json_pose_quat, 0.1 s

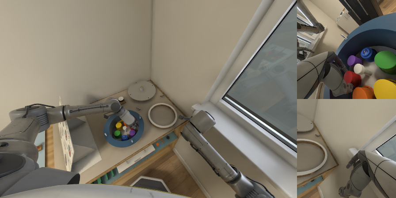R 501 -206 1013, 0 0 -100, 93 -37 0, 42, tips 12 11 134, 16 91 135, 7 47 80, -11 44 71. L 492 179 899, 24 -16 -96, 56 83 0, 23, tips 14 -23 134, 16 -74 135, 7 -48 68, -11 -47 60. Base. Camera 132 12 1629, 65 9 -76, 14 -99 0
{"right": {"position": [0.501, -0.206, 1.013], "rotation": [0.000, 0.826, 0.563, 0.000], "gripper": 0.042, "thumb": [0.012, 0.011, 0.134], "index": [0.016, 0.091, 0.135], "middle": [0.007, 0.047, 0.080], "ring": [-0.011, 0.044, 0.071]}, "left": {"position": [0.492, 0.179, 0.899], "rotation": [0.142, 0.292, 0.945, -0.043], "gripper": 0.023, "thumb": [0.014, -0.023, 0.134], "index": [0.016, -0.074, 0.135], "middle": [0.007, -0.048, 0.068], "ring": [-0.011, -0.047, 0.060]}, "base": [0.000, 0.000, 0.000]}

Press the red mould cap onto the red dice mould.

{"right": {"index": [0.017, 0.091, 0.135], "middle": [0.007, 0.047, 0.081], "ring": [-0.011, 0.044, 0.070]}, "left": {"thumb": [0.014, -0.022, 0.134], "index": [0.016, -0.075, 0.135], "ring": [-0.011, -0.047, 0.061]}}
